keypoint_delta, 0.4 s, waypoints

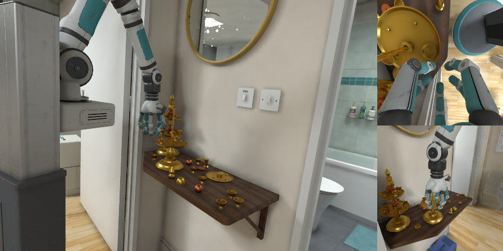R -156 212 1032, 5 100 3, -97 4 24, 41, tips 0 -28 147, 27 -9 147, 16 23 147, -17 23 147, -27 -9 147. Base. Camera 384, 1 16 99, 100 -9 0

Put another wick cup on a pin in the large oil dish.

R450563564503495468526502515t500500500i500500500m500499501r500500500l500500500
